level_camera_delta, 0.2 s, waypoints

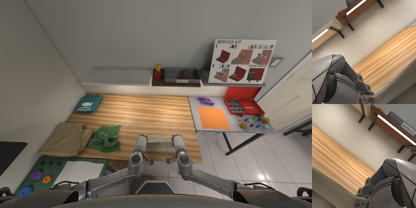R 134 772 321, -1 90 43, -3 -43 90, 0, tips 17 41 135, 26 54 136, 6 54 137, -11 52 132. L -78 772 318, 4 91 42, -8 42 -90, 0, tips 17 -42 135, 26 -53 135, 6 -52 136, -11 -51 132. Base. Head 0 48. Camera 836, 0 75 67, 100 0 0

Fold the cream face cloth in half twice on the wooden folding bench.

R500508491500500500500t507547473i491474486m499484491r500500500 L499508491498500500501t507454474i491526485m500514491r500500500 B500500500 E502498
